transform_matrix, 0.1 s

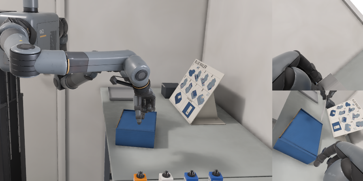R 597 -219 171, 7 -9 -99, 17 98 -7, 32, tips 17 13 124, 27 79 125, 6 44 75, -13 40 67. L 523 83 224, 59 7 -81, -80 -9 -59, 0, tips 17 -41 123, 24 -54 124, 6 -53 125, -14 -42 56. Base. Camera 757 -1373 600, -16 95 -27, 98 18 5
right matrix: -0.983 0.171 0.068 0.597 0.165 0.983 -0.086 -0.219 -0.082 -0.073 -0.994 0.171; gripper: 0.032; thumb: 0.017 0.013 0.124; index: 0.027 0.079 0.125; middle: 0.006 0.044 0.075; ring: -0.013 0.040 0.067
left matrix: 0.110 -0.801 0.588 0.523 -0.994 -0.088 0.066 0.083 -0.001 -0.592 -0.806 0.224; gripper: 0.000; thumb: 0.017 -0.041 0.123; index: 0.024 -0.054 0.124; middle: 0.006 -0.053 0.125; ring: -0.014 -0.042 0.056
base: 0.000 0.000 0.000

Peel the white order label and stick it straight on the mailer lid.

right matrix: -0.983 0.171 0.068 0.597 0.165 0.983 -0.085 -0.219 -0.081 -0.072 -0.994 0.170; thumb: 0.016 0.014 0.124; index: 0.026 0.079 0.125
left matrix: 0.084 -0.765 0.639 0.522 -0.996 -0.063 0.056 0.026 -0.003 -0.641 -0.767 0.215; thumb: 0.018 -0.050 0.120; index: 0.024 -0.049 0.122; middle: 0.006 -0.049 0.123; ring: -0.013 -0.042 0.057
